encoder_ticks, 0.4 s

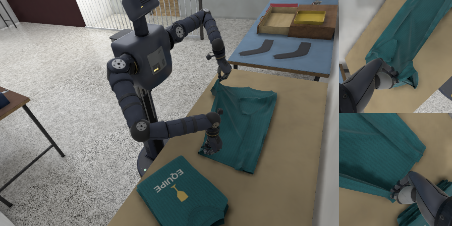R joints 63 32 -81 86 69 -83 47, 489 -138 60, -61 -7 -79, 78 9 -61, 0, tips 15 38 125, 21 52 126, 4 51 125, -12 47 122, -28 49 109. L joints 22 90 -41 138 63 -66 46, 325 324 153, -35 5 -93, -93 12 36, 0, tips 14 -46 124, 23 -56 127, 5 -47 124, -13 -47 122, -28 -49 109. Torso joints 754. Base. Camera 858 -744 942, -52 54 -66, 79 59 -15
2767,2415,1122,3025,2827,1102,2579,0,15,38,125,21,52,126,4,51,125,-12,47,122,-28,49,109,2296,3073,1579,3615,2770,1302,2569,0,14,-46,124,23,-56,127,5,-47,124,-13,-47,122,-28,-49,109,754,0,0,2048

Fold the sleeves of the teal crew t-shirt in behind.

2765,2419,1123,3025,2827,1106,2575,0,22,86,97,18,25,112,5,38,118,-12,48,122,-28,49,109,2321,3061,1605,3617,2794,1272,2563,0,22,-86,98,18,-26,113,5,-38,119,-13,-48,122,-28,-49,109,755,0,0,2048
